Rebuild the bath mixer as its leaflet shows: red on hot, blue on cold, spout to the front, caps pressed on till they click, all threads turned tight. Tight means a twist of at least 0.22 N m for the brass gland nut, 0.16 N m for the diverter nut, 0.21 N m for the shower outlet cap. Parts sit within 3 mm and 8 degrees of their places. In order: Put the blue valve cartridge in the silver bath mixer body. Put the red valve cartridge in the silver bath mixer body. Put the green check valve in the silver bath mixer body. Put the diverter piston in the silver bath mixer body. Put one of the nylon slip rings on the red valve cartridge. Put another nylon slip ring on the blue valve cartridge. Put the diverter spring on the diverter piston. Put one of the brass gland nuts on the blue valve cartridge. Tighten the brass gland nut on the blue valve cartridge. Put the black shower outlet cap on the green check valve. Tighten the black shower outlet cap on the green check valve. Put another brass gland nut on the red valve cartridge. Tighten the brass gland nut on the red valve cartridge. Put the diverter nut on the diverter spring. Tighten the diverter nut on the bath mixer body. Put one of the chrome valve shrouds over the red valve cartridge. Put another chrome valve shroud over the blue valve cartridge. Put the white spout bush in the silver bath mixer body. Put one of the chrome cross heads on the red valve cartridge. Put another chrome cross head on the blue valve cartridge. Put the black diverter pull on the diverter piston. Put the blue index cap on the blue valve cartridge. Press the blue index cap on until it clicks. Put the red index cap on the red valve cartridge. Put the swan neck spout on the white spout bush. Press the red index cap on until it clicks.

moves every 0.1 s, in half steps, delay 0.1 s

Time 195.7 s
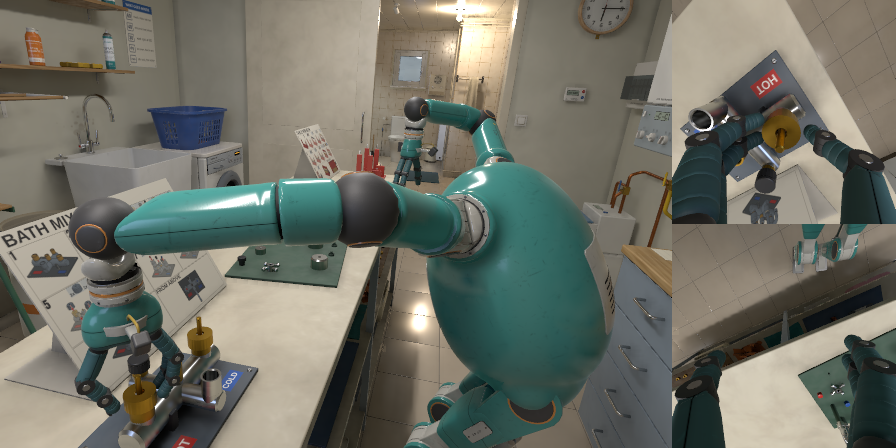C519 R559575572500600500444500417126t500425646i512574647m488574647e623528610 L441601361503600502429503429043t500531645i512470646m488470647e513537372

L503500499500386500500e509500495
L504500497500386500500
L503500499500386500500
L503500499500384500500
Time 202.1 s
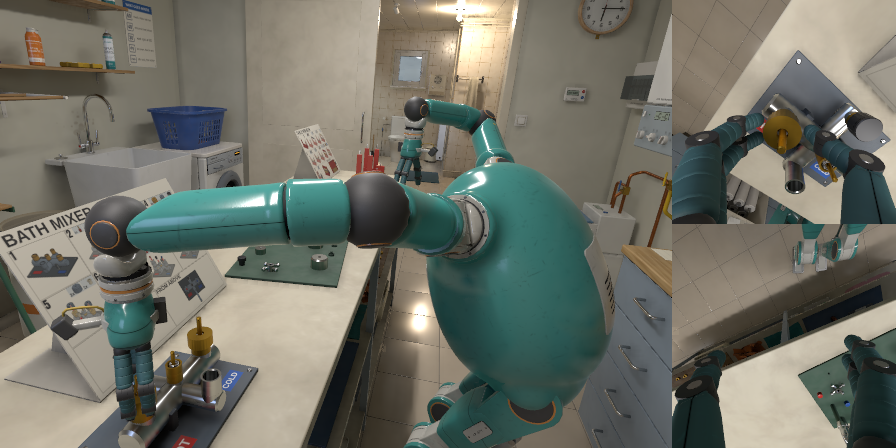C519 R559575572500600500444500417126t500425646i512574647m488574647e623528610 L442602362501600497449503586043t500531645i512470647m488470647e516536370

L496500498500386500500e490508502
L496500498498384499500
L498500499498384499500
L500500496498384499500
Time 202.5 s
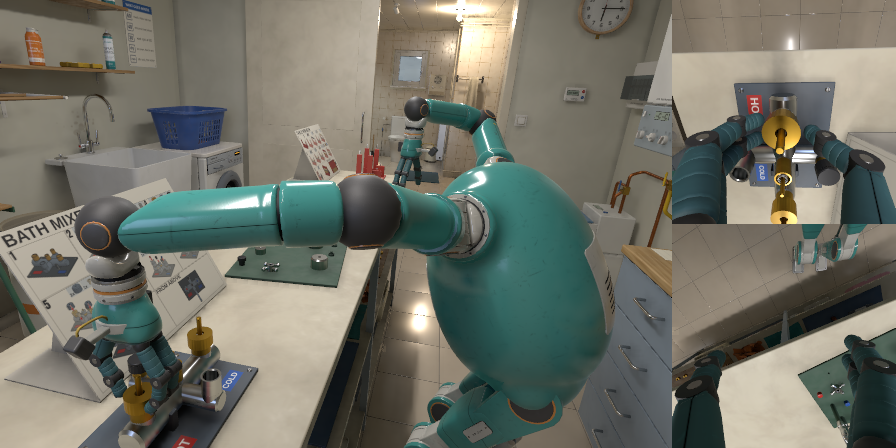C519 R559575572500600500444500417126t500425646i512574647m488574647e623528610 L441602362504600499402504518043t500531645i512470647m488470647e514537371

L500500496499386502500
L501500498499386502500
L501500498500384500500
L501498498500384500500
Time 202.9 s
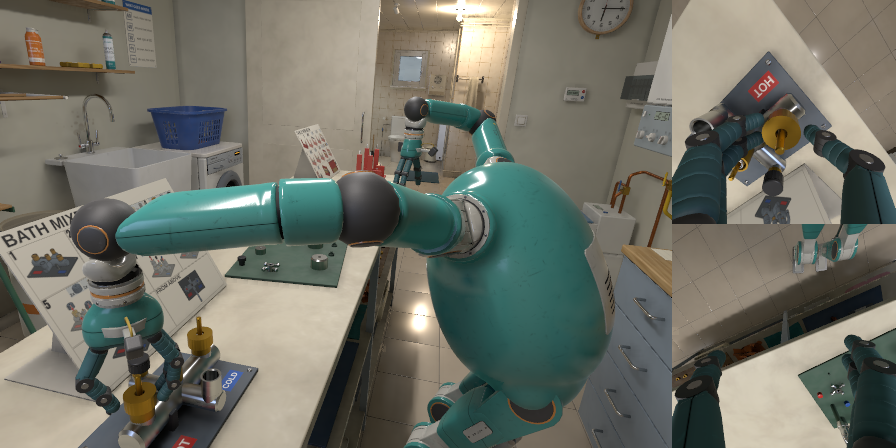C519 R559575572500600500444500417126t500425646i512574647m488574647e623528610 L441602361503600501422503438043t500531645i512470647m488470647e513537372

L501500498500386500500e506502496
L504500497500386500500
L503500499500384500500
L503500499500384500500
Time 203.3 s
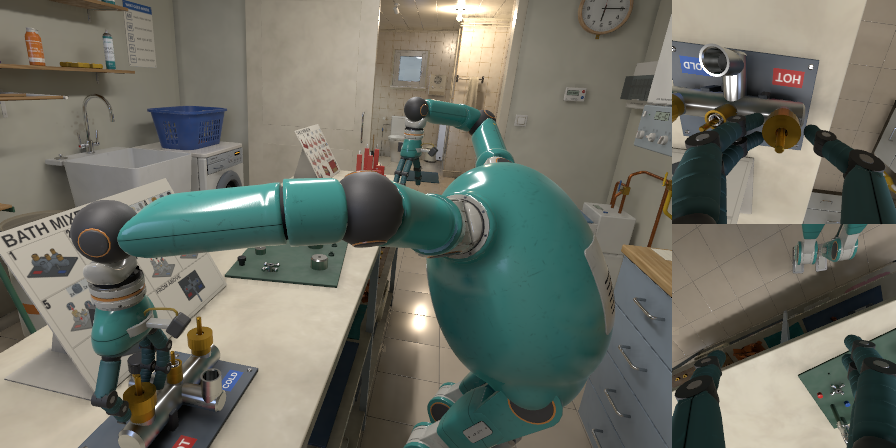C519 R559575572500600500444500417126t500425646i512574647m488574647e623528610 L442602361501600504496504400043t500531645i512470647m488470647e514536371

L504500502500384500500
L504500502500384500500e512496495
L502500501500386500500
L502500501500392500500
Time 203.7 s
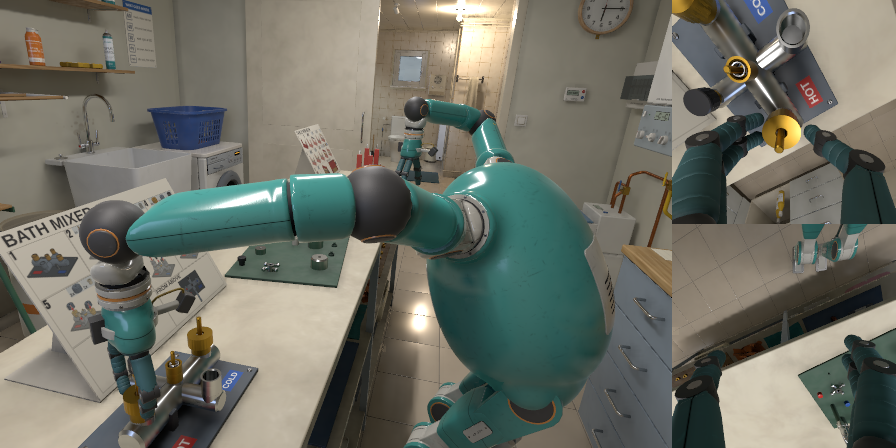C519 R559575572500600500444500417126t500425646i512574647m488574647e623528610 L442602361498600504573504432043t500531645i512470647m488470647e517535371

L502500501500404500500
L502498501500442500500
L500500500
L500500500500496500500
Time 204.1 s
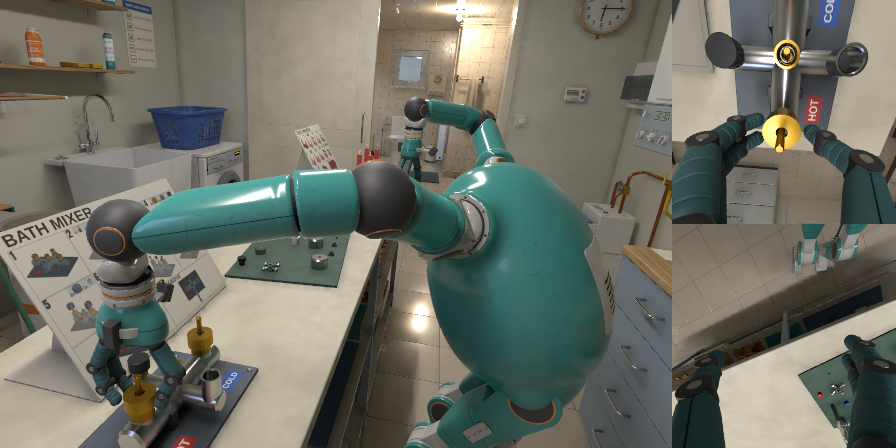C519 R559575572500600500444500417126t500425646i512574647m488574647e623528610 L442601361497600502598503480043t500531645i512470647m488470647e518533371

hold
hold
L500500500500502500500t500496500i500504500m500504500
Lt500495500i500505500m500505500
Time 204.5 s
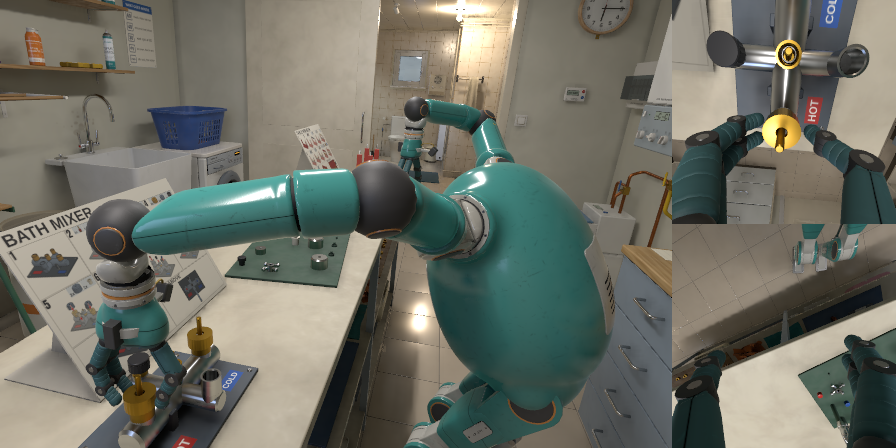C519 R559575572500600500444500417126t500425646i512574647m488574647e623528610 L442602361497600502598503481043t500531645i512470647m488470647e518533371

L500500500500502500500i500505500m500505500
Lt500495500i500501500m500505500
L500500500500502500500t500498500m500501500
L500500500500508500500t500492498i500507498m500506498
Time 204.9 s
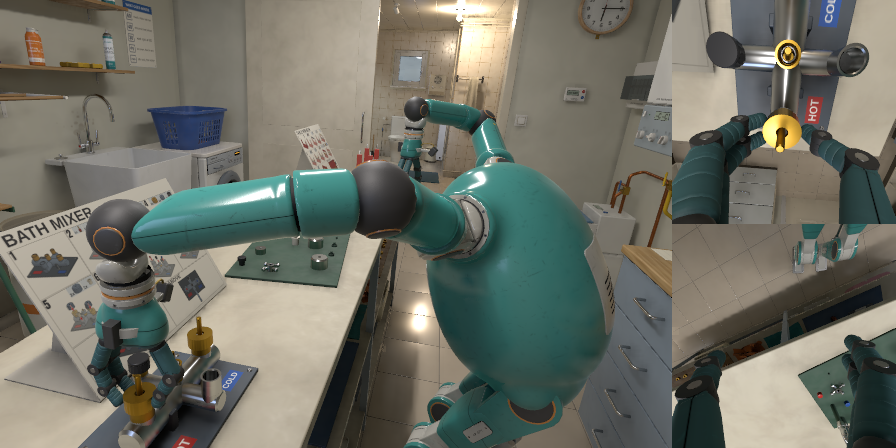C519 R559575572500600500444500417126t500425646i512574647m488574647e623528610 L442602361497600502598503480035t500526646i512473647m488474647e518533371

L500500500500534500500t500484495i500514496m500513496
L498500499501562498500t500478491i500519494m500518494
L498500499501588498500
L498500499500606500500t500478491i500519494m500518494e495512497
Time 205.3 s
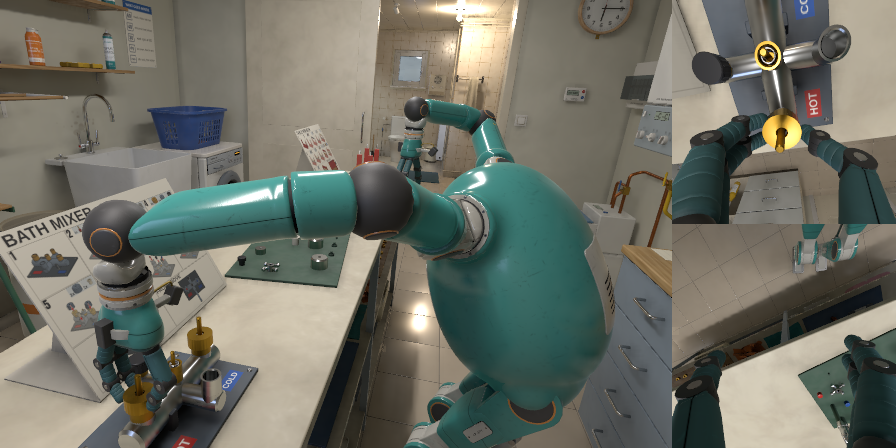C519 R559575572500600500444500417126t500425646i512574647m488574647e623528610 L442602361499600503586503450032t500524645i512475646m488476646e517533371

L498500499502614501500
L498500499500616500500
L498500499500616500500
L497500501500616500500
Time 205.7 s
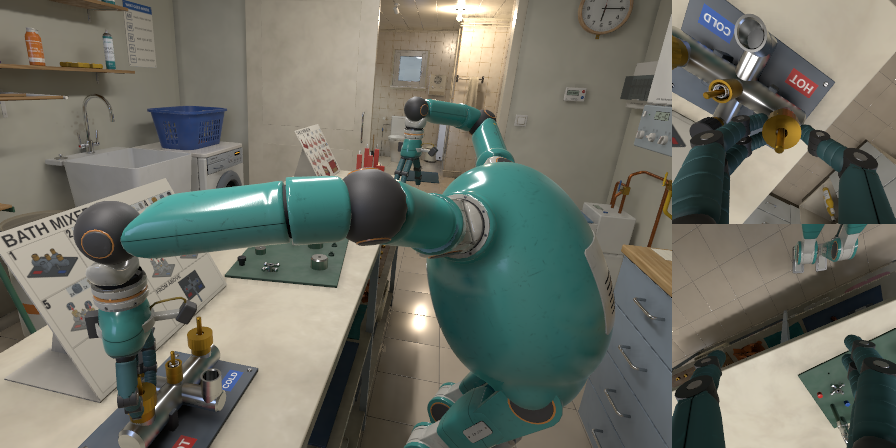C519 R559575572500600500444500417126t500425646i512574647m488574647e623528610 L442602361501600504520504402031t500524645i512475646m488476646e515535371

L497500501500616500500
L497500501500616500500
L499500502500616500500
L499500502500616500500e499508497
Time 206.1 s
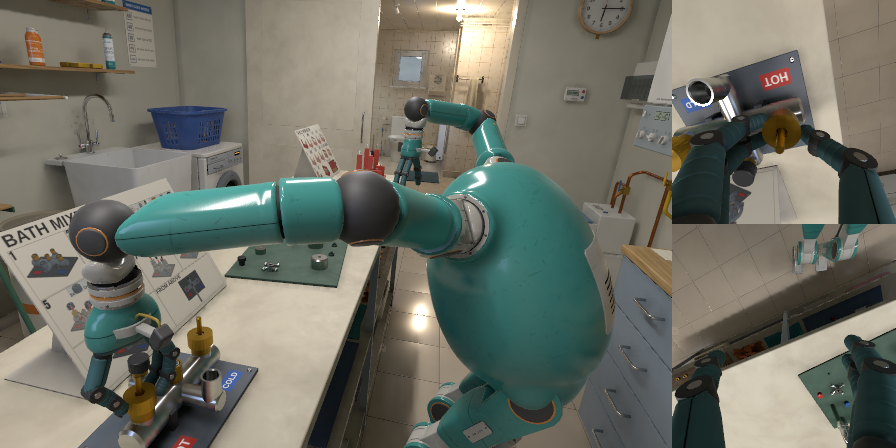C519 R559575572500600500444500417126t500425646i512574647m488574647e623528610 L441602361503600502439504421031t500524645i512475646m488476646e513536372

L499500502500616500500
L499500502500616500500
L502500501500616500500
L502500501502616501500
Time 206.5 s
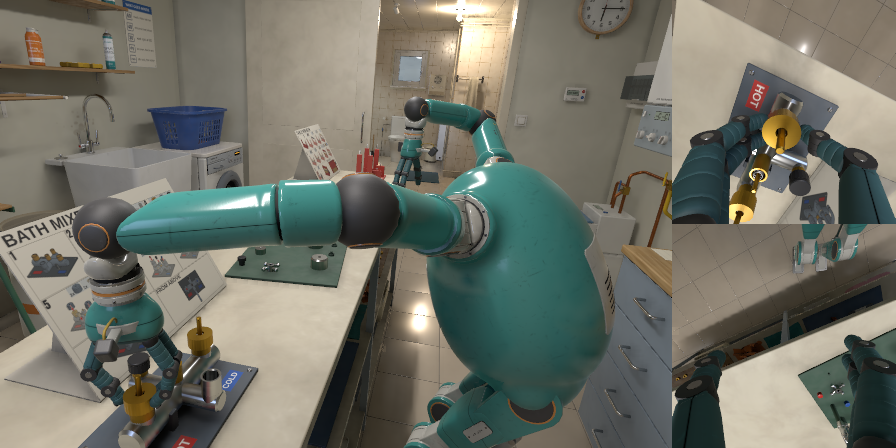C519 R559575572500600500444500417126t500425646i512574647m488574647e623528610 L441602362504600499400504495031t500524645i512475646m488476646e513537371

L502500501503616499500
L502500501500614500500
L502500501500616500500e511504492
L503500499500616500500
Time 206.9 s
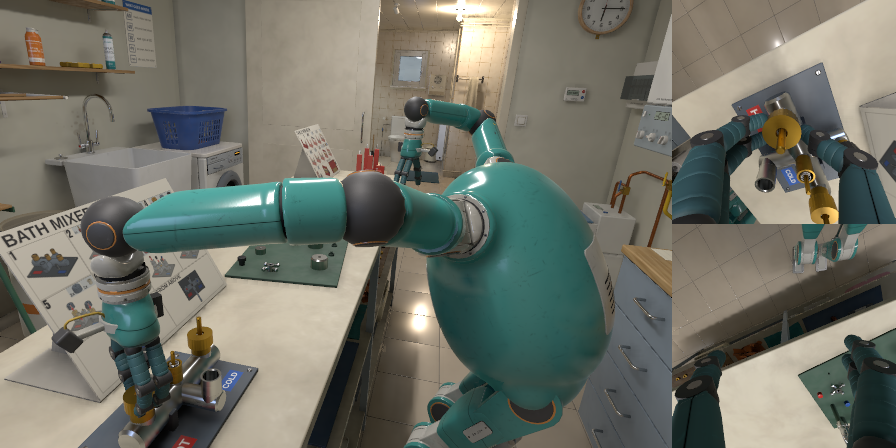C519 R559575572500600500444500417126t500425646i512574647m488574647e623528610 L442602362502600497431503572031t500524645i512475646m488476646e515536371

L503500499500616500500
L503500499500616500500
L501500498500616500500
L501500498503616499500
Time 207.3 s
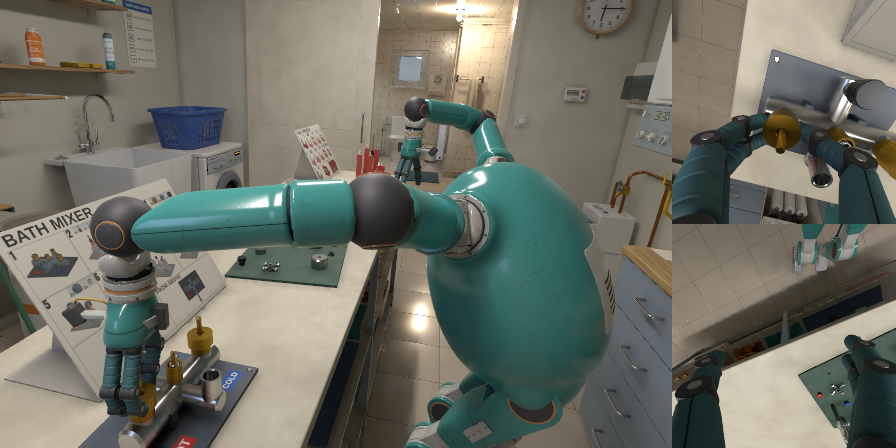C519 R559575572500600500444500417126t500425646i512574647m488574647e623528610 L442602362499600497510503599031t500524645i512475646m488476646e517536369

L502500496503616499500e507508495
L502502496500614500500
L501502498500608500500
L499500497500596500500
